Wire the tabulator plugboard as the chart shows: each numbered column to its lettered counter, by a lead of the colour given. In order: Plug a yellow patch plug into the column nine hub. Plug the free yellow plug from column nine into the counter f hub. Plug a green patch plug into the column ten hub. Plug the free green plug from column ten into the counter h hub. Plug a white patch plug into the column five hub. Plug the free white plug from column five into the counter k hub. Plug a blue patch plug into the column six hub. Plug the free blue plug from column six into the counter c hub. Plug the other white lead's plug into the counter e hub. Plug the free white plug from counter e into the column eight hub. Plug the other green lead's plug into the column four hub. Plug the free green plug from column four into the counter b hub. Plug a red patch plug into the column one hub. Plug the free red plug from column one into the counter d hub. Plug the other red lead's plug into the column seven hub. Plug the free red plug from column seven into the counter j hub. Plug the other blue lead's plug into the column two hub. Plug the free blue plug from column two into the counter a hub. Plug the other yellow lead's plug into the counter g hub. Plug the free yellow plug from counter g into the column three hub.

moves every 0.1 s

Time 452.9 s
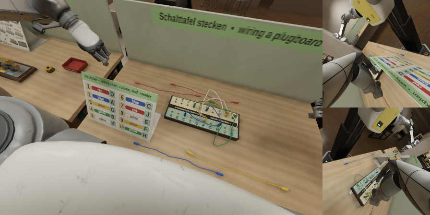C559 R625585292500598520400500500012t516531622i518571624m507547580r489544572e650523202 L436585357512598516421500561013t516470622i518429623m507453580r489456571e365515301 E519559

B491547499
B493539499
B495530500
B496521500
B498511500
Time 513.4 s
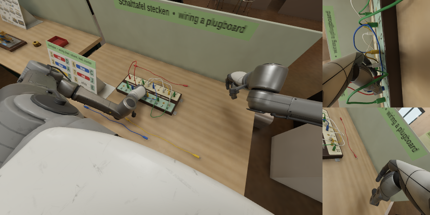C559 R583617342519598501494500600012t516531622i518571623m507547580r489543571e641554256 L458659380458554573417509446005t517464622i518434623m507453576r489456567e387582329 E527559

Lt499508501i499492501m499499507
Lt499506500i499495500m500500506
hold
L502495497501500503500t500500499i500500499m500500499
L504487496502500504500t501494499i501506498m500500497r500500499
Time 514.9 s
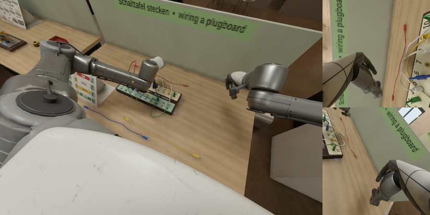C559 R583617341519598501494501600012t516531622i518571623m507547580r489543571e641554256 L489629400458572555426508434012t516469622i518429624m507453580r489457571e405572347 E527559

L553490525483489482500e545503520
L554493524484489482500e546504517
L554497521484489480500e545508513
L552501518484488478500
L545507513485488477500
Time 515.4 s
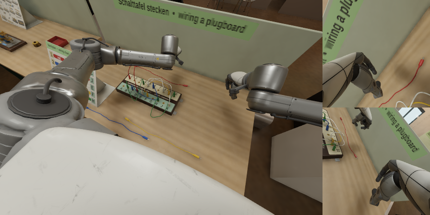C559 R583617341519598501494500600012t516531622i518571623m507547580r489543571e641554256 L518627411479596521444506417012t516469622i518429624m507453580r489457571e428575354 E527559

L537512508485488476500
L526520501486488475500
L517526494487487474500
L508534487488487473500e490539479
L501540481489488473500
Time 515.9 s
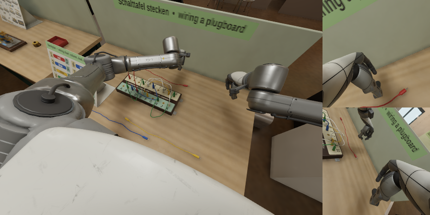C559 R583617341519598501494500600012t516531622i518571623m507547580r489543571e640554256 L534639410523597494467502406012t516469622i518429624m507453580r489457571e432589349 E527559

L499543479491489474500
L499543480493490476500
L501539484495493482500
L504534488498496491500
L504523493500498497500
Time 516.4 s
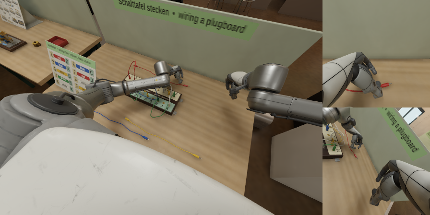C559 R583617341519598501494500600012t516531622i518571623m507547580r489543571e641554256 L536658401556582488480499402012t516469622i518429624m507453580r489457571e429611333 E527559

L502510496
hold
hold
L499499499
hold
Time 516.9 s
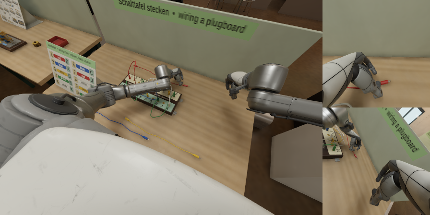C559 R583617341519598501494500600012t516531622i518571623m507547580r489543571e641554256 L537661401556582489481500402012t516469622i518429624m507453580r489457571e430613332 E527559

L501501499
L507505499500501500500
L511510498500502500500
L512513498500503500500
L510514498501503499500e513500503
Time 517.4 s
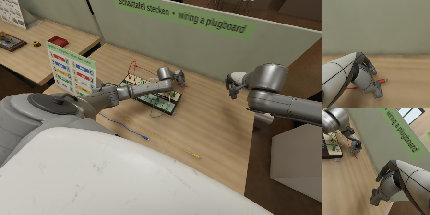C559 R583617341519598501494500600012t516531622i518571623m507547580r489543571e641554256 L542666400556582487478500402012t516469622i518429624m507453580r489457571e434614332 E527559

L508515498e512502501
L505515499500501500500e513504498
L503511498e511504498
L501506499e507502499
L499503499e504501500
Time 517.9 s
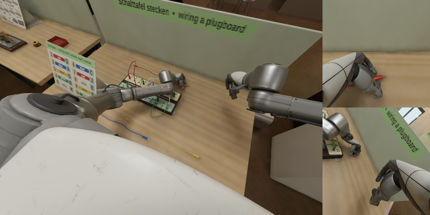C559 R583617341519598501494500600012t516531622i518571623m507547580r489543571e641554256 L544672400556582486476500403012t516469622i518429624m507453580r489457571e438615331 E527559

hold
hold
Lt500498500i500502500
Lt501495500i501505500
hold
Lt501496500i501505500
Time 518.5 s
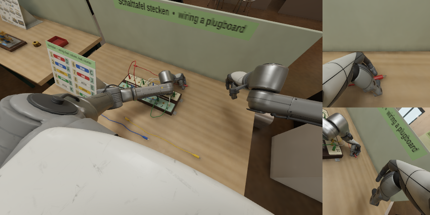C559 R583617341519598501494500600012t516531622i518571623m507547580r489543571e641554256 L543672400556582486477500403005t517465622i519434624m507453580r489457571e438615331 E527559

Lt501496500i500505500
Lt501496500i500505500
Lt500496500i500505500
Lt500497499i501504498r500500499
Lt501492497i502508495m500500497r500500497
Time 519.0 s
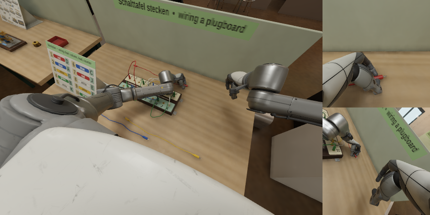C559 R583616341519598501494500600012t516531622i518571623m507547580r489543571e641554256 L543672400556582486477500403000t518462622i519437624m507453580r489457571e438615331 E527559

Lt501487495i502513493
Lt500492497i501508496m500500496r500500497
Lt500496498i501504498m500500497r500500497
Lt500496498m500500497r500500497
Lt500495498m500500497r500500497
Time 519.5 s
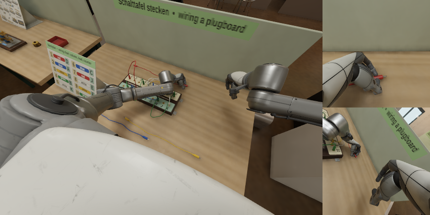C559 R583616341519598501494500600012t516531622i518571623m507547580r489543571e641554256 L544672400556582486476500403000t518462621i519438623m507453574r489456566e438615331 E527559

Lt500495499m500500497r500499497
L500497499
L499489499t500495499i500505498m500500497r500499497
L499480499
L497471498
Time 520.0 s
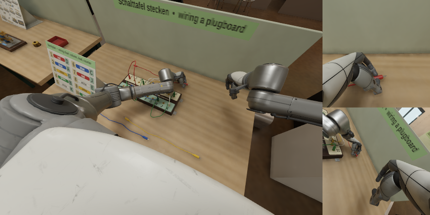C559 R583617341519598501494500600012t516531622i518571623m507547580r489543571e641554256 L543667400556582487477500403000t518462622i519438623m507453570r489455561e436614332 E527559

L496463497501501503500t500494498i501506498m500499498r500499499
L495453497502503509500t500493498i501507497e489471524
L495445497504506514500t501491497i502508496m500499499r500498499e492459532
L493441496505508518500t501490496i502510495e495452534
L489441494506508520500t501489496i502511495e498449533
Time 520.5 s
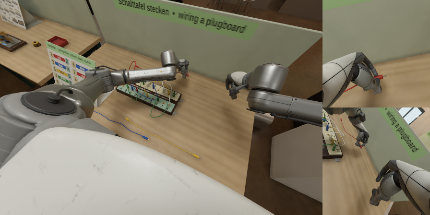C559 R583617341519598501494501600012t516531622i518571623m507547580r489543571e641554256 L539641399536593489469501405000t518461622i519438623m507452568r489453560e430599343 E527559

L483445492508510524500t501488496i502512494
L477452489509511526500t501488496i502513494
L470464486510511527500t501487495
L464476484512511527500t501487495
L459487483513511527500t501487495
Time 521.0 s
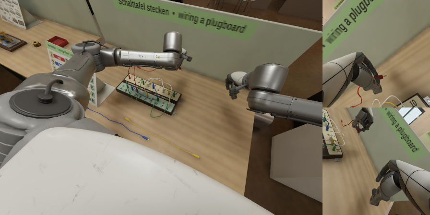C559 R583617341519598501494500600012t516531622i518571623m507547580r489543571e641554256 L522622393491599507451502413000t518461622i519438624m507452568r489453560e426577353 E527559

L456495482514511526500t501487495i503513493
L457501482515511526500t501487495e489485501
L462504483516510525500t501487495
L468506485517510524500t501487495i501513493
L473510486517510524500t501487495
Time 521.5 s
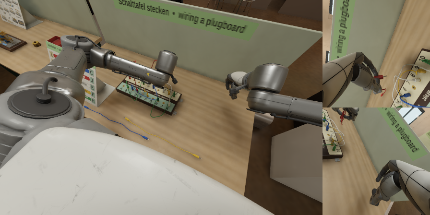C559 R583617341519598501494500600012t516531622i518571623m507547580r489543571e641554256 L501623386455580540435502424000t518461622i520439624m507452568r489453560e419571353 E527559

L479517488518510523500t501487495
L484526490518510520500t501487495
L489535494511506512500t501487495e507518496
L493540496504502505500t501487495e506519495
L496536498t501487495e504517495
